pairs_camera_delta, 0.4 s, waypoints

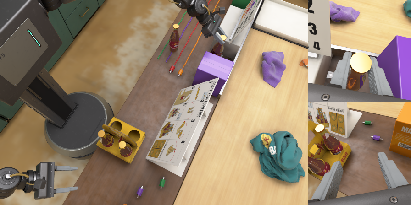R -290 273 806, 76 15 63, 14 91 -38, 58. L 341 -313 1110, 70 58 42, -47 82 -34, 27. Base. Camera 1125, -1 -38 -92

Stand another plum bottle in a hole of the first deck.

R: position x=-2 y=+0 z=+0 rotation rx=+0.0 ry=+0.1 rz=+0.0 | L: position x=-82 y=-54 z=-94 rotation rx=-0.3 ry=+4.3 rz=+9.7 grip=-26 | base forward=+0 left=+0 turn_left=+0.0
